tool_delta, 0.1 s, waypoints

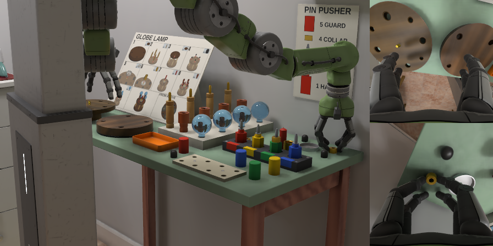R 418 429 1409, 3 99 15, -98 0 21, 19, tips 18 -17 147, 18 18 147, -18 17 146, -18 -14 146. L -283 338 1710, 0 100 0, 77 0 -64, 126, tips 18 74 147, 18 -74 147, -18 -74 147, -18 74 147. Base. Camera 448, 0 25 97, 100 0 0

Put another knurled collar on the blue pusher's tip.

R501499502500500499498t500502499i500497499m500498500r500501500 L500500500 B500500500
